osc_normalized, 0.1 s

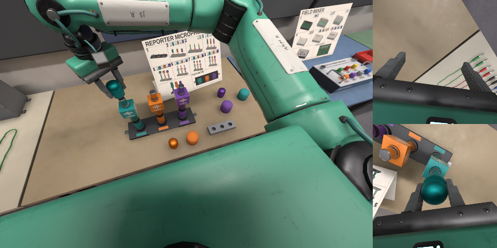R 477 111 271, 0 -1 -100, -59 80 -1, 43. L 448 460 297, -1 0 -100, -60 80 1, 110. Base. Camera 119 -17 566, 48 -15 -86, -30 -95 0

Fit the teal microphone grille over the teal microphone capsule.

[0.001, 0.008, -0.037, 0.000, 0.000, 0.000, 0.41, 0.000, 0.000, 0.000, 0.000, 0.000, 0.000, -1.00, 0.000, 0.000, 0.000]
